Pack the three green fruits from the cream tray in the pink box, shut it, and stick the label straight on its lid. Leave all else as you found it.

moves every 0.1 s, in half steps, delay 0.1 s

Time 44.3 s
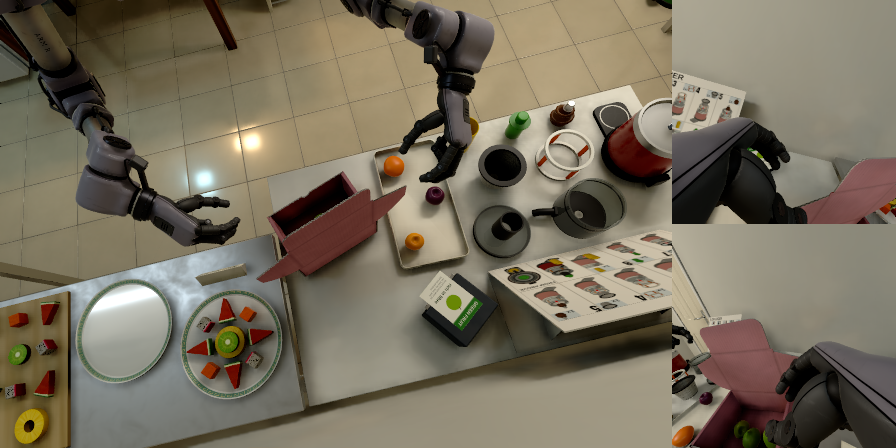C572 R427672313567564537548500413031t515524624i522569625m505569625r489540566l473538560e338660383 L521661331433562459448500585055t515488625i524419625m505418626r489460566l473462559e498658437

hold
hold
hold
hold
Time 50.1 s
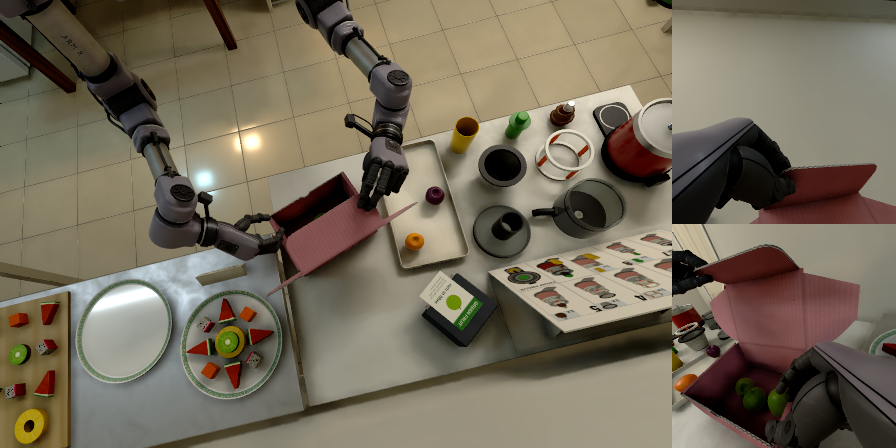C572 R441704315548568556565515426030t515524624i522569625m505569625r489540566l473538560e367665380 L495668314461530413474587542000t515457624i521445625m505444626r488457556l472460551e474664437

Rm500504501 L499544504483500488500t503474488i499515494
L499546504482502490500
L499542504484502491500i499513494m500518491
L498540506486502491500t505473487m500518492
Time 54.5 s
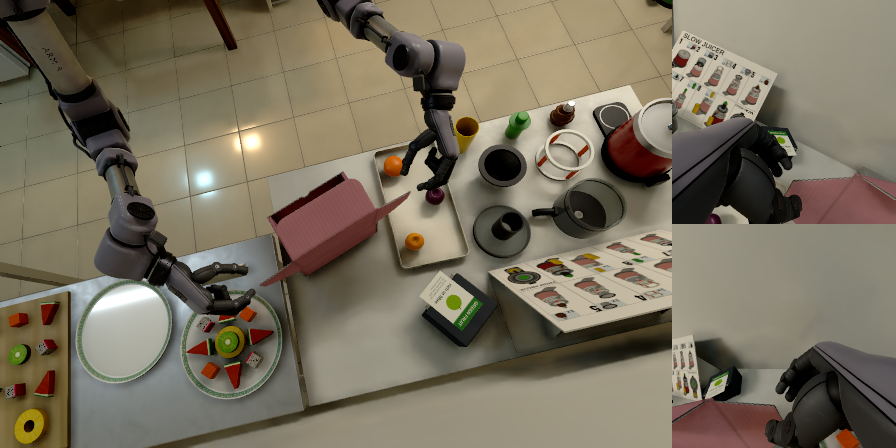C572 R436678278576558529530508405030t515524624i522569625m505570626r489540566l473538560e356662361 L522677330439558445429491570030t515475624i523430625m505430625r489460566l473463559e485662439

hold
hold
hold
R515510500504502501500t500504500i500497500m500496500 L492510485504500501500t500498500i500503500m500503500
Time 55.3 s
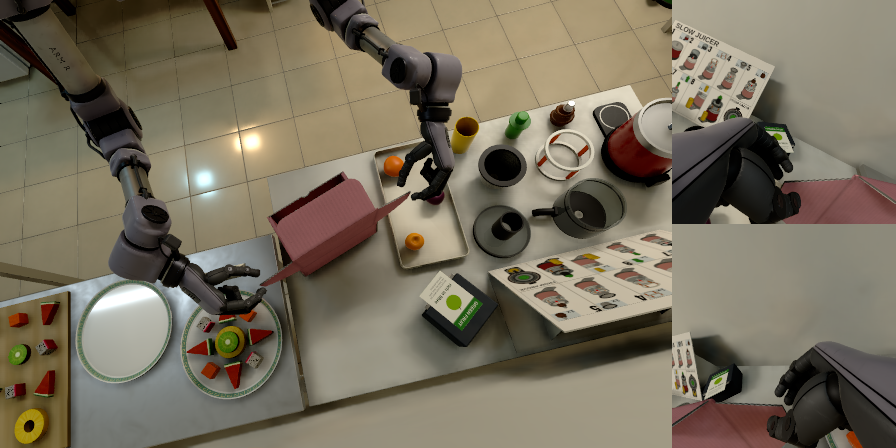C572 R442681278576557530529512405020t515529624i522565625m505563626r489540566l473538560e363662361 L519680325438558447429488570023t515472624i522434625m505434625r489460566l473463559e482663433

R522518509t500504500i500495500m500494500 L482520486t500497500i500504500m500504500
R515512505t500505500i500495500m500494499 L489512490t500497500i500504500m500504500
R506504502t500505500i500495500m500494499 L496504494t500497500i500504500m500504500
Rt500505500i499495500m500494500 Lt500497500i500505500m500504500
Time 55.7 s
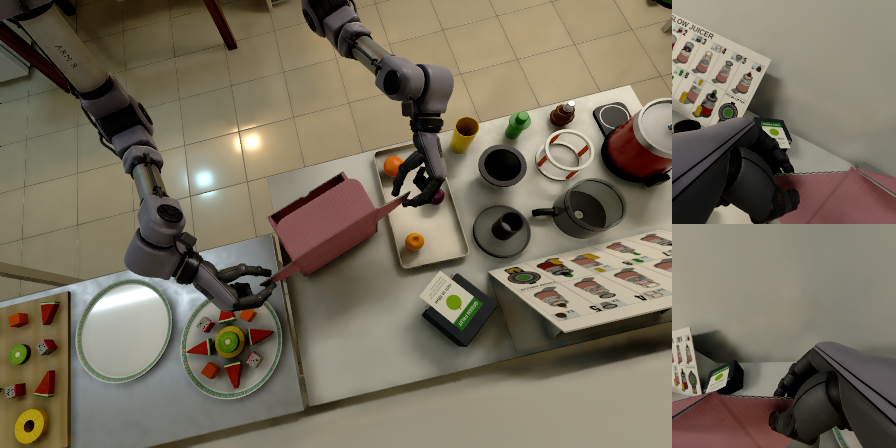C572 R445684280575558530529512405008t515534625i521559625m505556625r489540566l473538560e368663363 L516684322438558447429488570014t515468624i522439625m505439625r489460566l473463559e478663429

Rt500505500i499494500m500495500 Lt500497500i500505500m500504500
Rt499500500i499494500m500500499 Lt500497500i500505500m500504500
R499500502t500506498i500498499m500497498 L499500502t500497500i500505500m500505500
R498500508500506500500t501511496i500497498m500494497r500500497l500500498 L495498509501494498500t500496500i500505500m500505500
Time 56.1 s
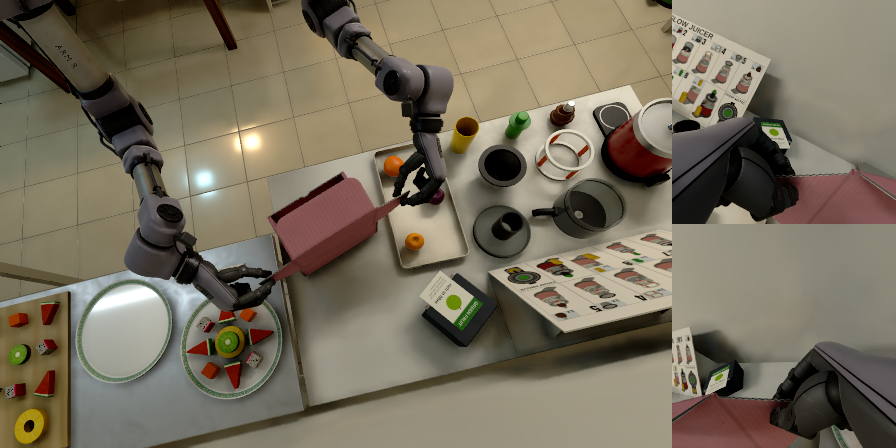C572 R445684280576558530529512405002t515536625i521552626m505554626r489540566l473538560e368663363 L516684322438558447429488570006t515465624i521445625m505444625r489460566l473463559e477663429

R493500515498512499500t502515494i500496497m500492496 L489498513499488497500t500496500m500505500
R491500522497516501500t502513495r500500497l500500497 L484500518499484497500t500499499i500501499m500501499
R490498524497516501500t502513496i500495498m500491496r500500497 L482500517499486497500t501494498i500503499m500503498r500500499l500499499
R495498523498514499500r500500497l500500498 L480498517499486497500t501488496i500505498m500505497r500500497l500500497
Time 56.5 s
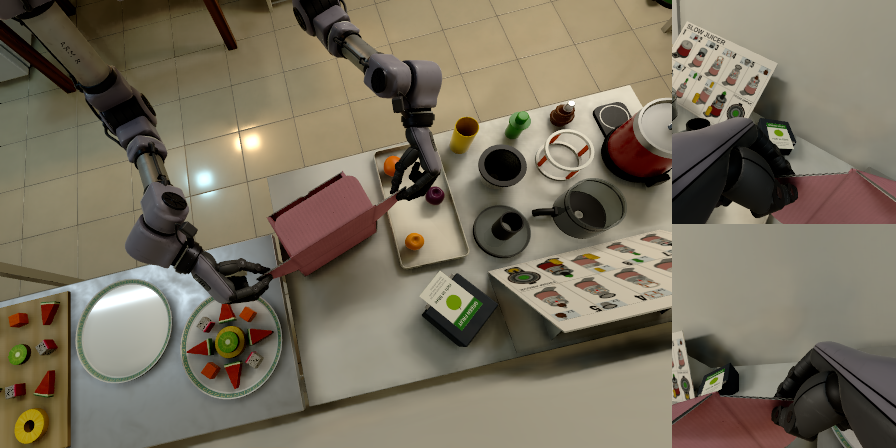C572 R444684283577559523521511403000t515539624i521552624m505554625r489540563l473538557e369664369 L514684325444559442424489564002t515464624i521448625m505446626r489460566l473463559e472664432

R498498527500512500500r500500497l500500498 L478498516500488500500t502487495i499506497m500507496
R500498532500508500500 L472498514500490500500t502488496i499507497m500508496r500500497l500500498
R504498533500504500500m500490495r500501497l500500498 L469498511i499508497r500500497l500500498
R508498534500502500500 L465498510500496500500t503490497l500500498
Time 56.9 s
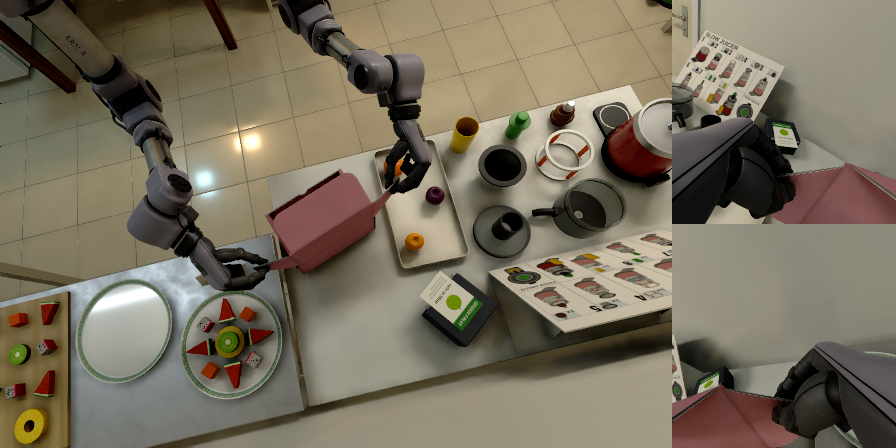C572 R443683288579559517514510401000t515540624i521553625m505553625r489540560l473538555e370665378 L510683328449560438419490558000t514461623i521448625m505447625r489460562l473462556e463665434

R510500535500502500500i499493497m500493496r500501498l500501498 L464498507m500506498r500500497l500500498
R512500533501498498500 L463500505499502502500
R514502534503494499500m500495498r500501499l500501498 L463502503499506502500t501487496m500502499r500499497l500499498
R519502531503492499500t501514495i499494498m500495498 L465502499499508502500
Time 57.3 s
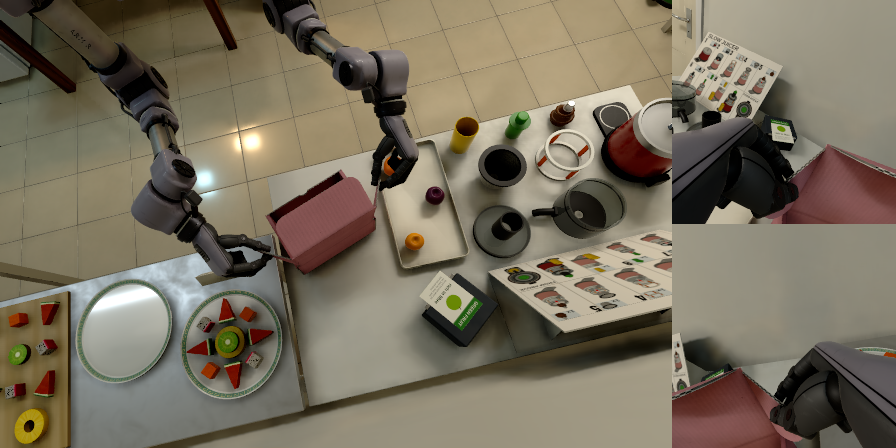C572 R444682294579559516513509401000t516538625i521554625m505551624r488541557l473538553e373665386 L504682330450559437418491557000t517463624i521447626m505450624r489460559l473462554e454664435

R522502530503492499500 L463502497499510502500
R520504523503492499500m500493497r500501499l500501499 L470504495t498485495m500503499r500499499l500499499
L479504493501508504500m500506497l500499499
hold
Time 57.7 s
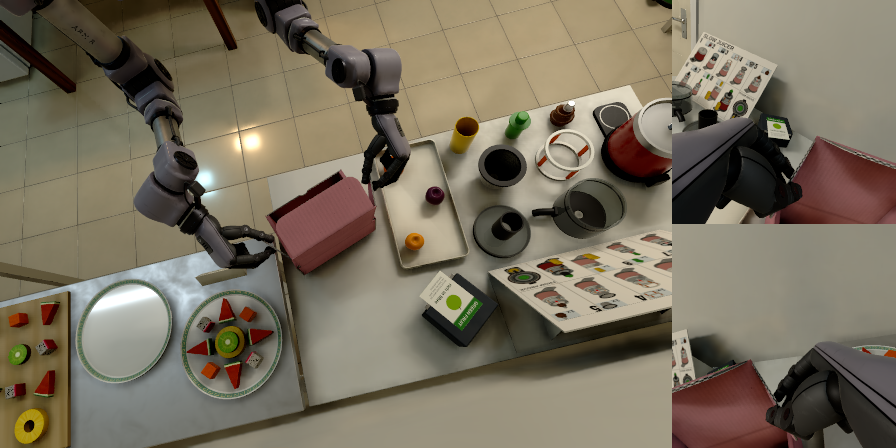C572 R445682298578560516514509401005t520536625i521559626m505553626r488542556l472539551e376664390 L500682331449560438419491558005t520465625i521442627m505447625r488458557l473461552e450664435

hold
R513502513506490500500t498516494l500501500 L480502496501508504500t497488496i499511497m500505498r500499499l500499499
R510500516506486502500t496508497i500496498m500500498r500499502l500500502 L477500501505508504500t499496499i500504499m500502499r500499500l500499500
R510500516506486502500t495493499i501508499m500513500r500498506l501498505 L477500501t500501500i500500499m500499500r500501500l500500501
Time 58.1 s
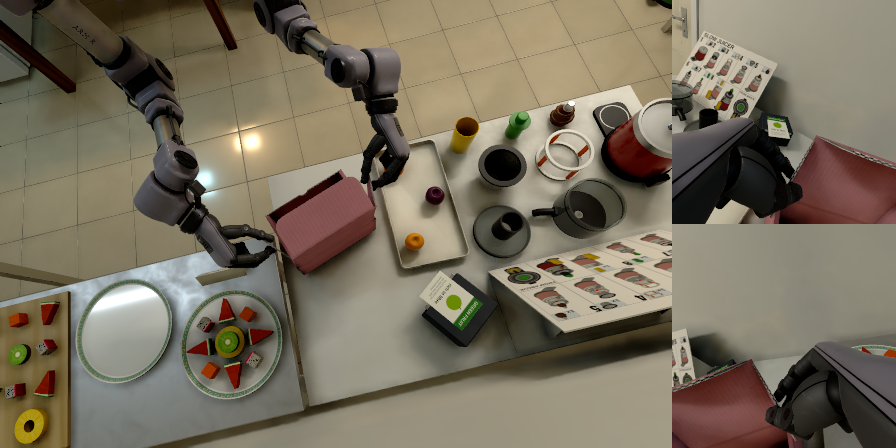C572 R445682298578561517515510402005t521535625i521559626m505553625r488543556l472540551e376664390 L499682332449561439419490558006t521465625i521441628m505448625r488457556l472460551e449664435

R510500514t494483500i501513500m500523501r500499507l500499506 L480502498501510504500i500500499r500501501l500501501
R511500512503490499500t495481500i501516499m500519501r500500507l500499505 L484502499i500501499m500498500
R505500510t497485499i501513499m500512500r500499505l500499504 L489500501499508502500t498499500i500501500m500498500
R501500509501494498500t499494499i501509498 L489500503t498502499i500499499m500496500
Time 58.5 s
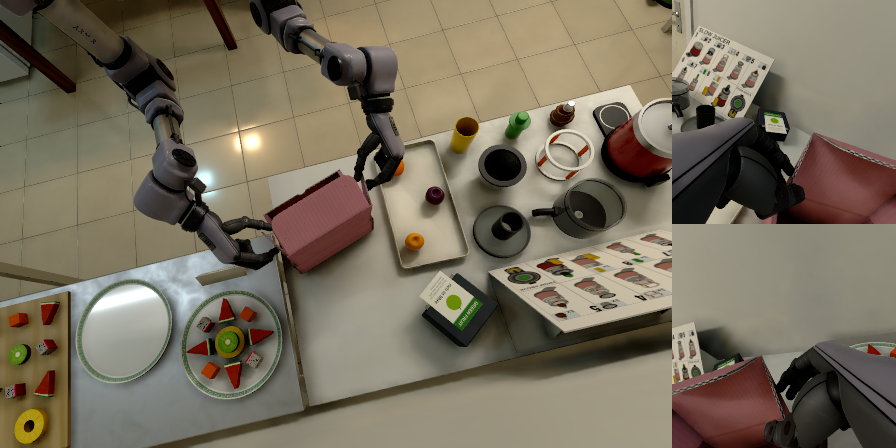C572 R446682301576561522519511403040t515519625i523575626m505573626r489541564l473538557e377664390 L496682332447561441421488560011t522468625i522438627m505446625r488458557l472461552e447663434

R501500509501494498500t500499500 L489498501497506501500t497505499i500495499m500492500r500501502l500501502
R503500511501492498500i500501500 L487500500497508501500t494509499i501492498m500489501r500501505l500501504
R505500512501488498500i500498501 L487500500499512502500t493513498i501490497m500488500r500502506l500501505
R508500515501484498500t500501500i500495501 L484500499499516502500t496511499i501489497m500488500r500501506l500501505
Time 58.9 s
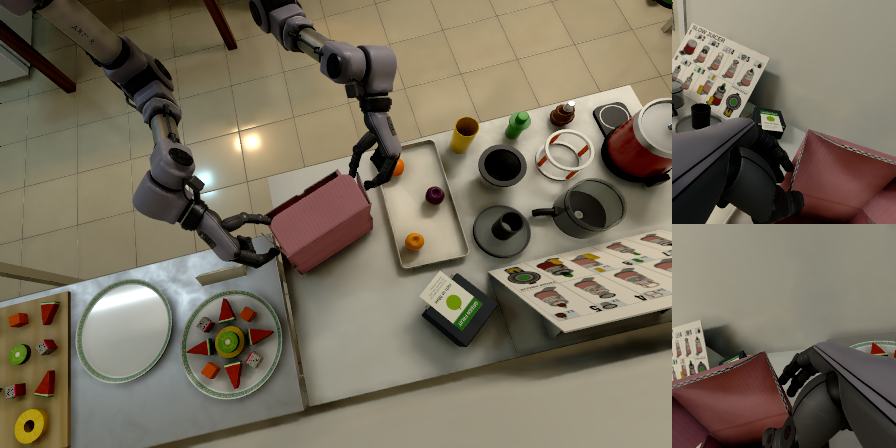C572 R446682303576560525523512403049t515516624i524584625m505577626r489540566l473537559e375664390 L494682333444560443423488563026t517475624i522431626m505436625r489459560l473462555e447663435

R512498516503482499500i499494500 L480498496499518502500t499509500i501488498m500489500
R515500518503480499500i499494500 L477498493497520501500t500504501i501491499r500500503
R518500514501480498500i499494500 L478500491497520503500t500501501
R522500511501478498500 L480500489499522504500t500498500i500499500
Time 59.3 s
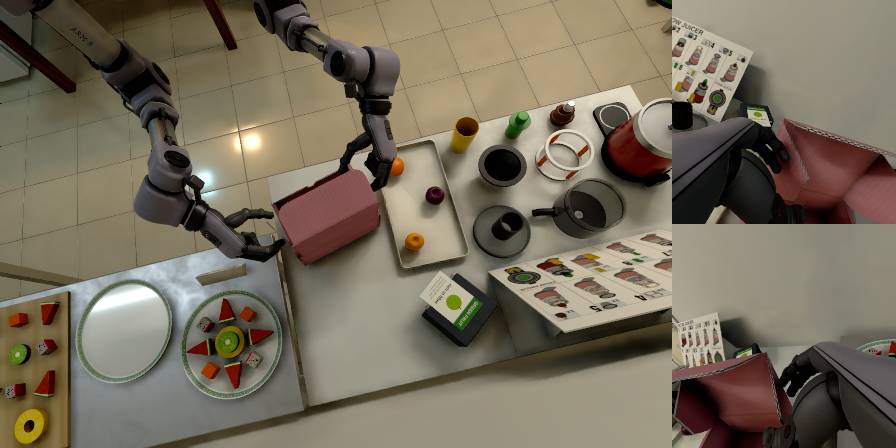C572 R448682307573559535535512407046t515516624i523579625m505577626r489540566l473537559e374665388 L490681333437559450432488572050t515485624i524418623m505424625r489460565l473463559e449664435

R520500509501480498500 L485500487499520502500i500501501
R518500504501486498500i500498500 L490500484499514502500i500502502
R513500500501492498500i500499500 L493502489499508502500i500503502
R490502497 L510500507500504500500i500503501
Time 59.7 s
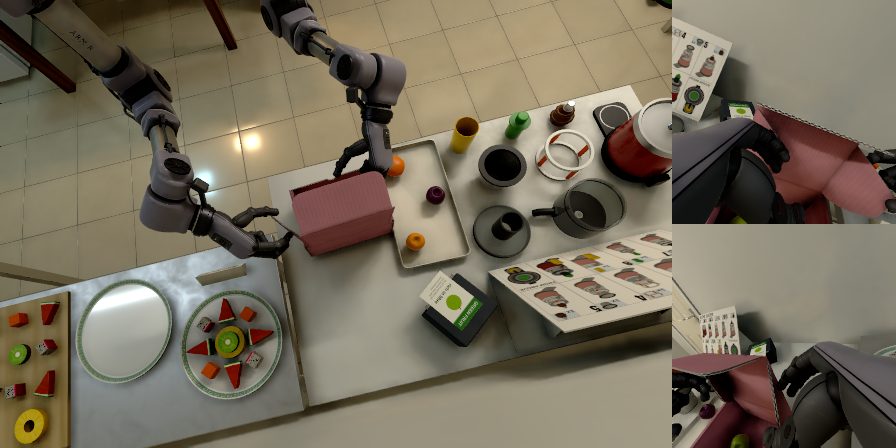C572 R451681308569558543545512412044t515516624i523575625m505577626r489540566l473537559e375665384 L487681330430557457441487580047t515483624i524419625m505424625r489460566l473463559e453664432

R466500487i500501500 L530500524i500503501
R447502468497496497500 L552502534496504499500
R441504449493492496500i500501500 L570504531492508498500
R442502431490490493500i500501500 L588502520487510494500
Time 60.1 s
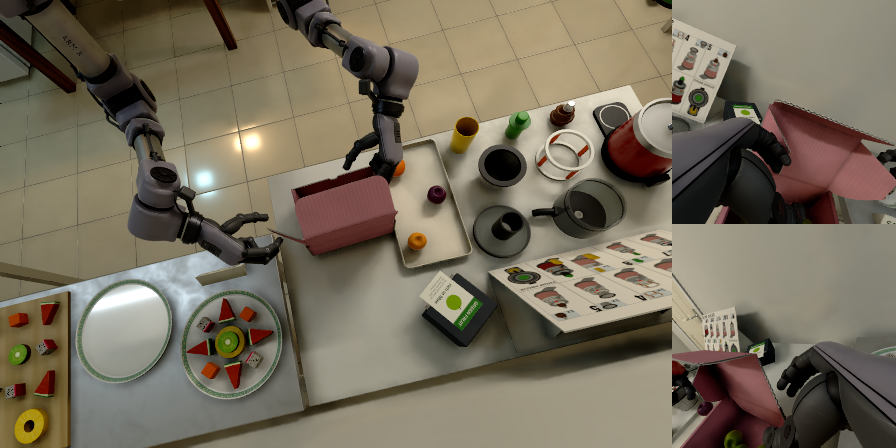C572 R444682304569557545548511413044t515517624i523576625m505577626r489540566l473537559e367665379 L494682335429557459443489582045t515483624i523424626m505424625r489460566l473463559e462665438

R449498416486490491500 L599498507484508491500i500499500
R479498414482494490500 L587498478484504491500
R510500417482498490500 L570500453484502491500
R533500437486500491500 L542502442486500491500
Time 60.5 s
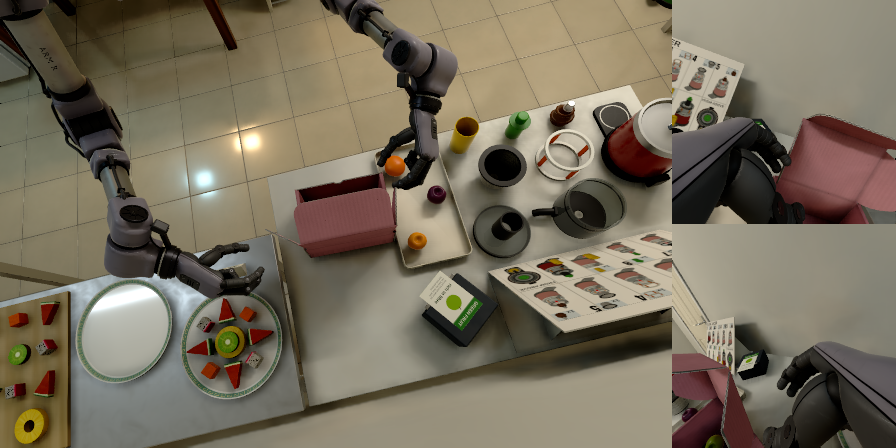C572 R437682288570558543553498415044t515517624i523576625m505577626r489540566l473537559e352661362 L512682334431557456447501585044t515483624i523424626m505424625r489460566l473463559e485662444

R536502461492502493500 L518502451490498493500
R522504484495502496500 L501504471
R508502496
L500500500500500500500
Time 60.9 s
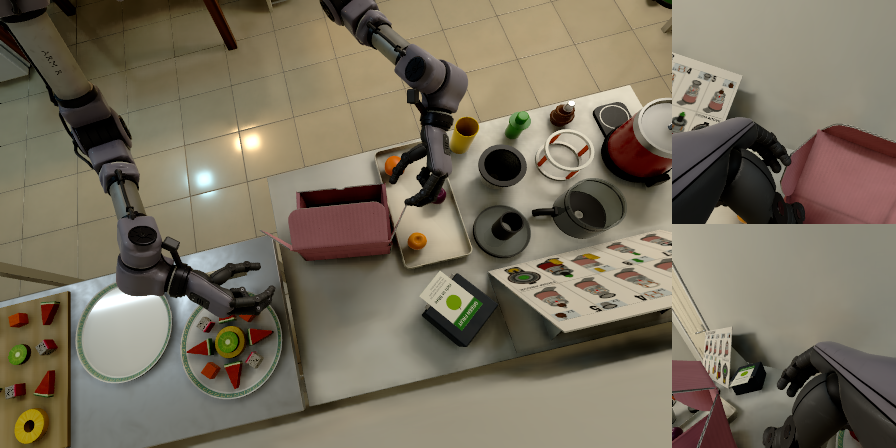C572 R443682280572557539553491416045t515517624i523576625m505577626r489540566l473537559e359660355 L516682325433557453447508585045t515483624i523424626m505424625r489460566l473463559e487661435

hold
L500500500
hold
hold
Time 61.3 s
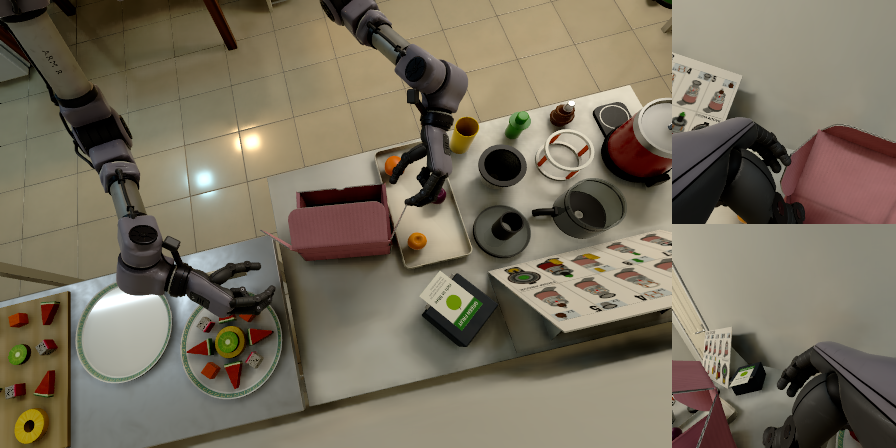C572 R443682280572557539553491415045t515517624i523576625m505577626r489540566l473537559e359660355 L516682326433557453447508585045t515483624i523424626m505424625r489460566l473463559e487661435

hold
L497502501
hold
Li500499499
hold
Li500499500
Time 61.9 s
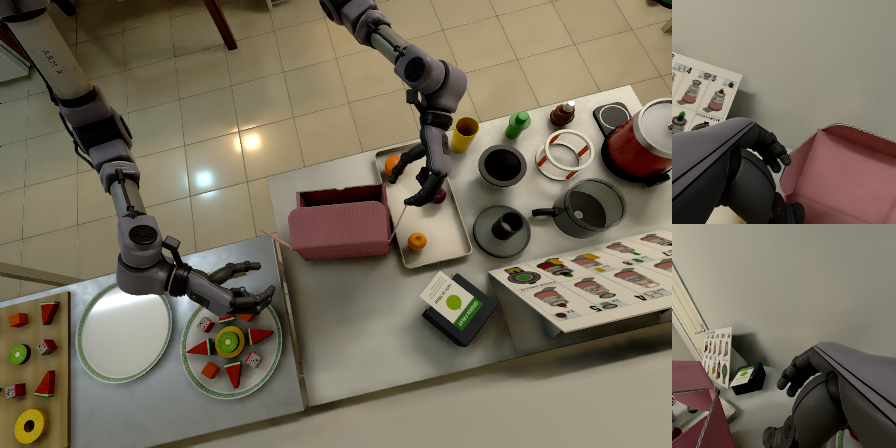C572 R443682280572557539553491415045t515517624i523576625m505577626r489540566l473537559e359660355 L516682326433557453447508585045t515483624i523424625m505424625r489460566l473463559e487661435

R487500494505500504500 L515498507504500501500
R465498485512502508500 L540498519513502506500i500500501
R462496481514502509500 L546496521514504509500
R478498489509502505500 L529496514
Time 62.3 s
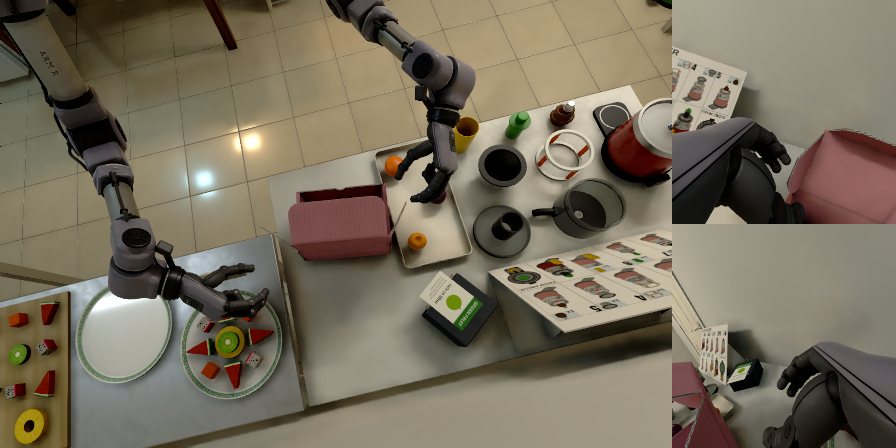C572 R438682278571558541552498415045t515517624i523576625m505577626r489540566l473537559e357660354 L520682328431558456448502585045t515483624i523423626m505424625r489460566l473463559e491660436

hold
L499502502
hold
hold
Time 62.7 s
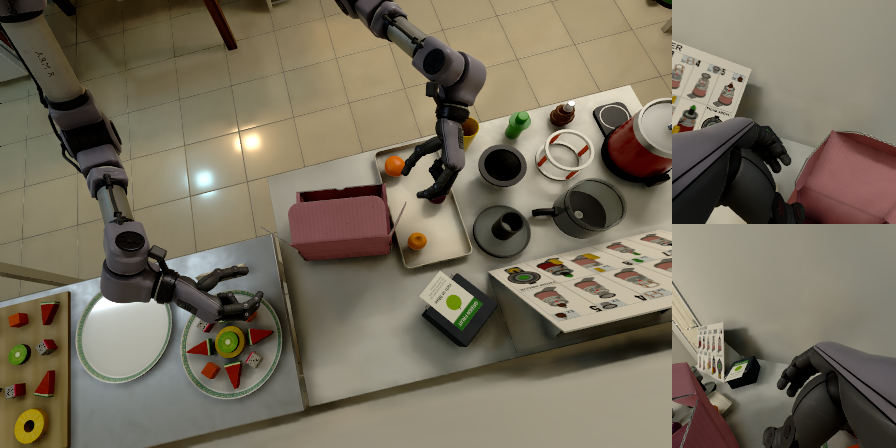C572 R437682278570557543552501414045t515517624i523576625m505577626r489540566l473537559e355659352 L522682330430557458449500586045t515483624i523423626m505424625r489460566l473463559e495659437

hold
hold
hold
B500503497
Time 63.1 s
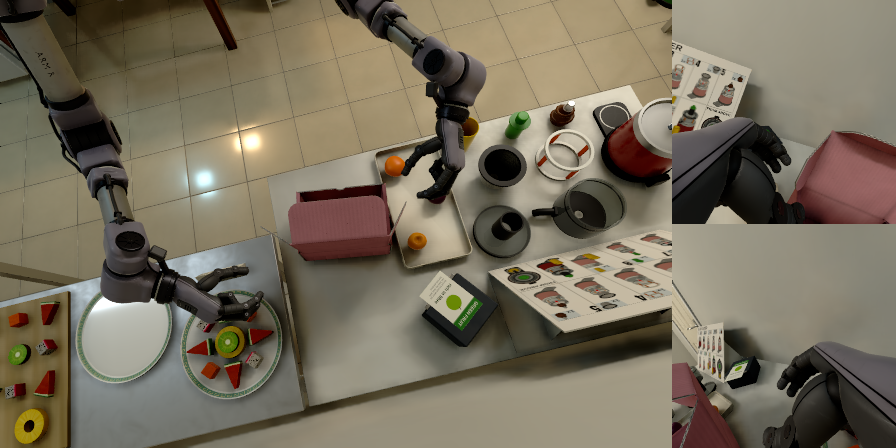C572 R437682278570557543552500414045t515517624i523576625m505577626r489540566l473537559e355659352 L522682330430557458449500586045t515483624i523423626m505424625r489460566l473463559e495659437

B501511488
B502524475
B503537462
B504549451
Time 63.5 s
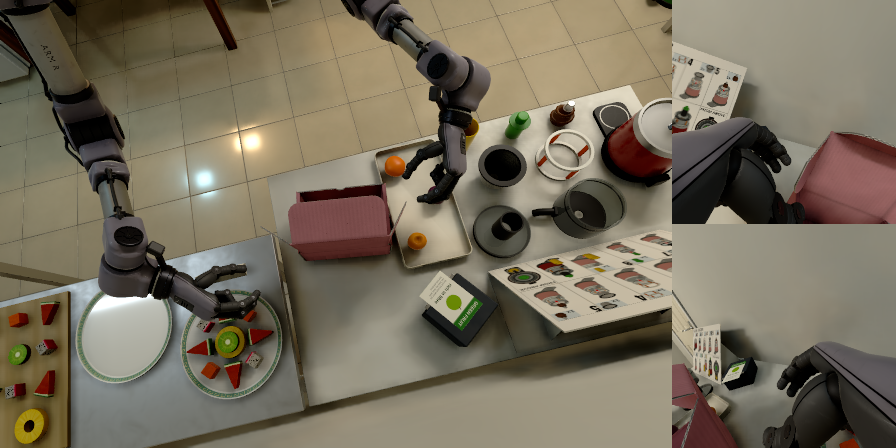C572 R435682279572557539548500412045t515517624i523576625m505577626r489540566l473537559e357659356 L523682327428557461453500588045t515483624i523423626m505424625r489460566l473463559e499659436

B506558442
B507564436
B507567432
B507567432
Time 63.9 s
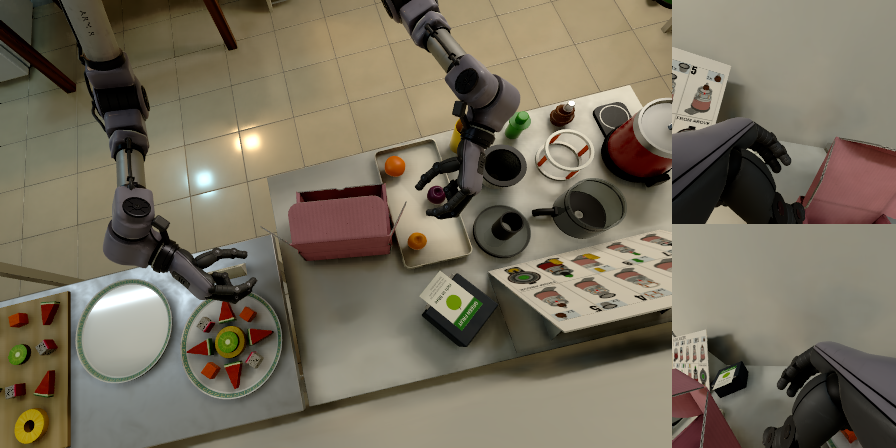C572 R434682287578557526532500405045t515517624i523576625m505577626r489540566l473537559e368659374 L529682319422557474468500595045t515483624i523423626m505424625r489460566l473463559e521659430

B506564435
B506559439
B505550448
B504542457
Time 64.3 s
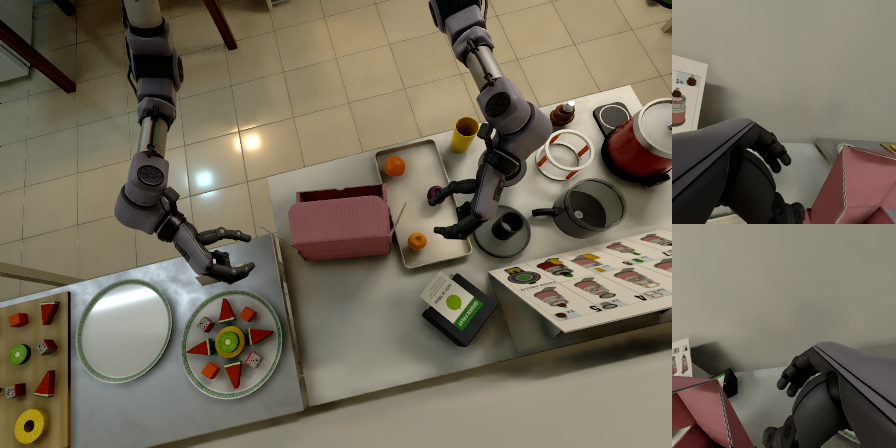C572 R434682295581557512514500401045t515517624i523576625m505577626r489540566l473537559e385659393 L533682310419558489486500599045t515483624i523423626m505424625r489460566l473463559e546659420

B502529471
B501516484
hold
hold
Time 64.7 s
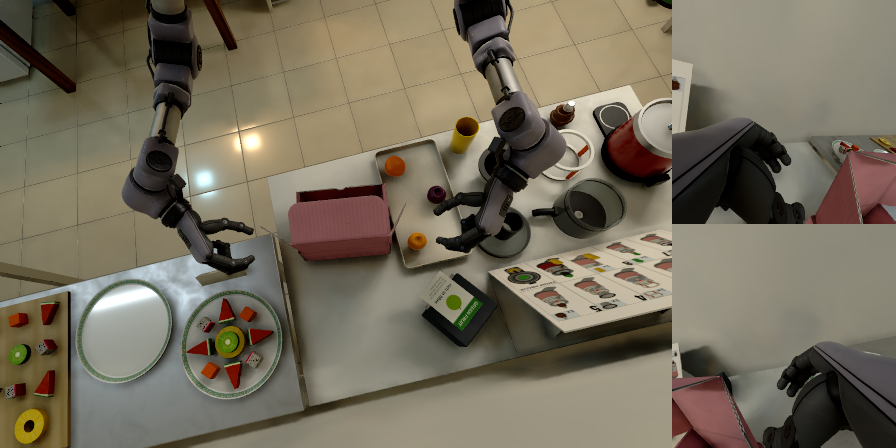C572 R434682298582557506507500400045t515517624i523576625m505577626r489540566l473537559e395659401 L534682305418558495494500600045t515483624i523423626m505424625r489460566l473463559e558659413

hold
hold
hold
hold
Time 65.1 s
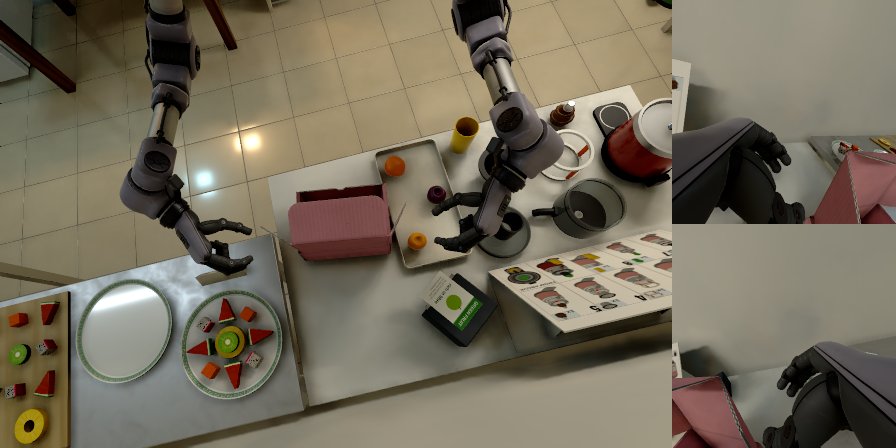C572 R433682298582557506507500400045t515517624i523576625m505577626r489540566l473537559e394659401 L533682305418557495493500600045t515483624i523423626m505424625r489460566l473463559e557659413

hold
R510498520504512501500 L479500527504486499500
R521496538508526502500 L456500551509474499500
R529502547511532504500 L443502566513466500500
R535504534511534504500 L443500553513464500500
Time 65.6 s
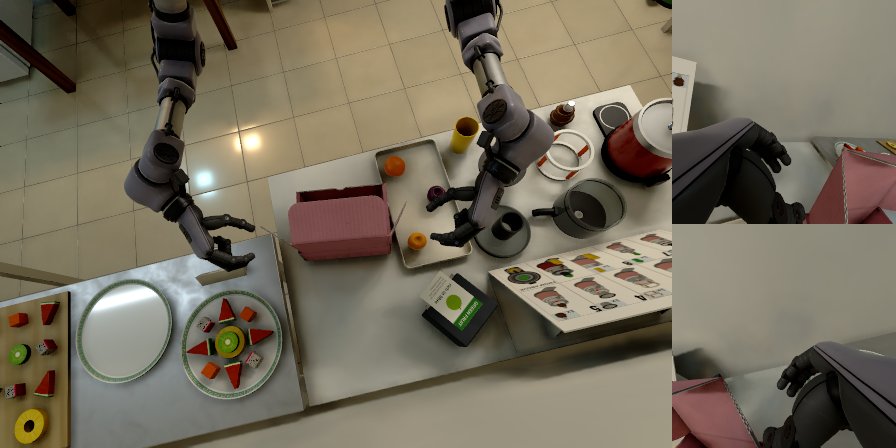C572 R435681301581558501499503400045t515517624i523576625m505577626r489540566l473537559e397661407 L529682309419558489485497599045t515483624i523423626m505424625r489460566l473463559e552662420

R541504515510532503500 L444498518511466499500
R542506513508530502500 L444502497509472499500
R530504518506518500500 L456504499504484499500
R517500526 L473500512
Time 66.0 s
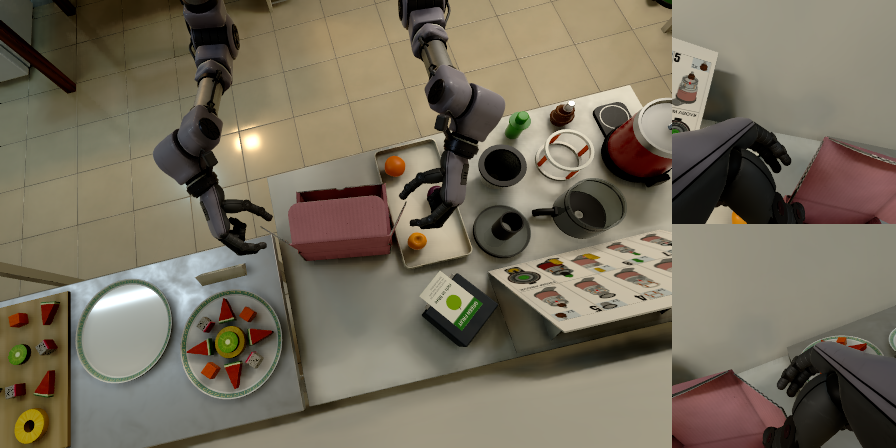C572 R443683306579560486476510403045t515517624i523576625m505577626r489540566l473537559e416665417 L518682315424560475462490592045t515483624i523423626m505424625r489460566l473463559e527665429

R512496529500500500500 L482500517
R514498530 L481500515500502500500
R519496527500498500500 L482500511502504501500
R522498524 L480496508499508502500
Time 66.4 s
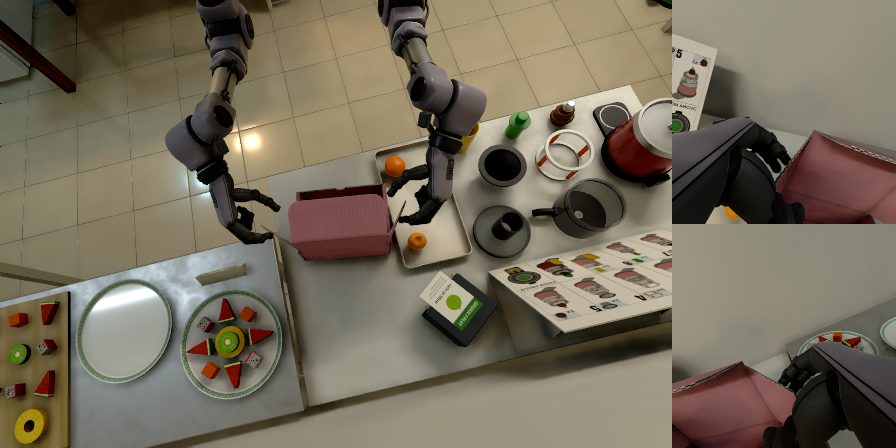C572 R446682312578560485473511404045t515517624i523577625m505577626r489540566l473537559e422665423 L513682318425560474460489591045t515483624i523423626m505424625r489460566l473463559e519664431

R524498523500498500500 L483498507499512502500
R527498521500496500500 L484500505499514502500
R528498517501490498500 L484500503499514502500i500500499
R528498511499484497500 L483498501499514502500
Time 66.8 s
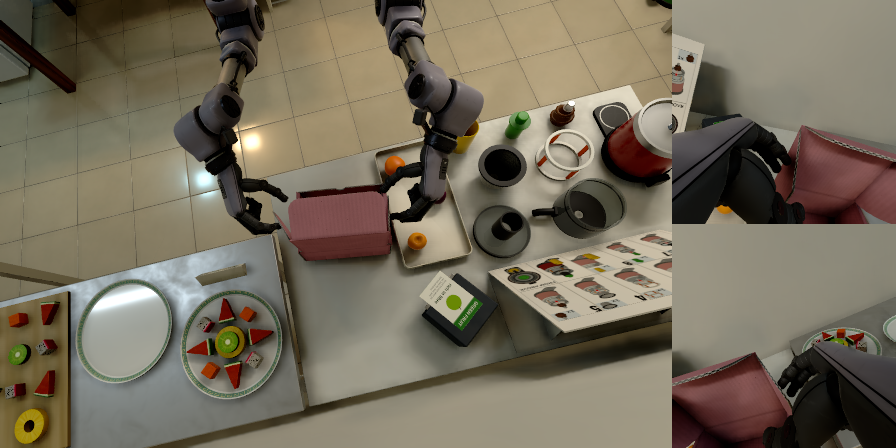C572 R450682317578560486474511404045t515517624i523577625m505577626r489540566l473537559e428664427 L509682319422559479467489594045t515483624i523423626m505424625r489460566l473463559e518664431

R527498507499482497500 L482498498499514502500i500501499
R530500503501482498500 L482500498502512501500i500501500
R530500497501482498500 L488502498502508501500
R527500494501482498500
